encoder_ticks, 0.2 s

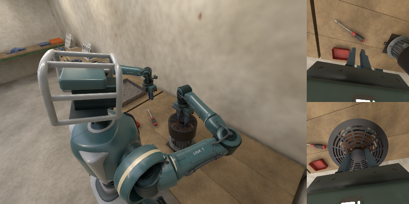R joints 90 21 -82 95 -89 97 -106, 447 -41 252, 0 2 -100, 0 -100 -2, 41. L joints 122 53 -124 103 -73 78 -136, 457 276 256, 1 -1 -100, 1 -100 1, 15. Torso joints 442. Base. Camera -29 -423 869, 46 64 -61, 76 -64 -10
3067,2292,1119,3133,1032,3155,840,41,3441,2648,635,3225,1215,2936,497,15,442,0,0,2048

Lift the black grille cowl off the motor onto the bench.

3097,2287,1140,3123,1061,3184,841,31,3441,2648,635,3225,1215,2935,497,15,442,0,0,2048
